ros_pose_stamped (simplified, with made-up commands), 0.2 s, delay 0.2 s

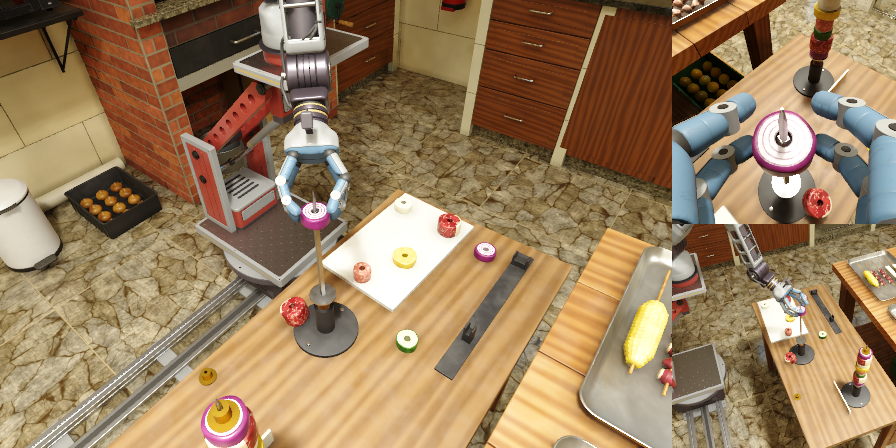R 670 -460 343, 55 -63 -55, -75 -66 0, 39, tips 19 -28 146, 18 28 147, -18 29 147, -18 -29 147. Base. Camera 1068 -861 826, -49 55 -68, 77 63 -4
pose: {position: {x: 0.6696, y: -0.4604, z: 0.3434}, orientation: {x: 0.802, y: -0.365, z: 0.430, w: 0.196}}
gripper: {position: 0.0394}
thumb: {thumb_x: 0.0187, thumb_y: -0.0276, thumb_z: 0.1464}
index: {index_x: 0.0184, index_y: 0.0279, index_z: 0.1466}
middle: {middle_x: -0.0184, middle_y: 0.0293, middle_z: 0.1468}
ring: {ring_x: -0.0184, ring_y: -0.0292, ring_z: 0.1467}
base: {forward: 0.0000, left: 0.0000, turn_left: 0.000}

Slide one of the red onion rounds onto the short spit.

pose: {position: {x: 0.6703, y: -0.4608, z: 0.2546}, orientation: {x: 0.802, y: -0.364, z: 0.431, w: 0.196}}
gripper: {position: 0.0399}
thumb: {thumb_x: 0.0187, thumb_y: -0.0278, thumb_z: 0.1465}
index: {index_x: 0.0184, index_y: 0.0282, index_z: 0.1467}
middle: {middle_x: -0.0184, middle_y: 0.0093, middle_z: 0.1408}
ring: {ring_x: -0.0184, ring_y: -0.0082, ring_z: 0.1407}
base: {forward: 0.0000, left: -0.0002, turn_left: 0.000}
